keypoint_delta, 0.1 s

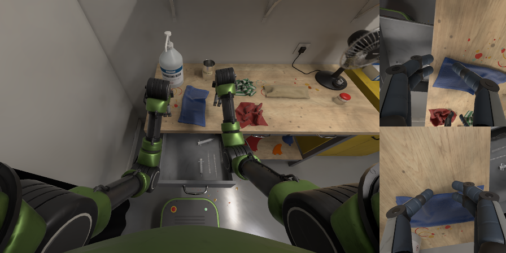R 161 637 572, -1 100 0, -21 0 -98, 33, tips 0 -26 145, 12 24 147, -12 24 147. L -114 591 468, 1 100 4, -6 -4 100, 33, tips 0 26 145, 12 -25 147, -12 -24 146. Base. Head 0 58. Camera 1645, 0 85 53, 100 0 0

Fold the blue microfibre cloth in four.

R488507508497500505495500496t500500500i500501500m500500500 L512511531506500494504499503t500500500i500500500m500500500 B500500500
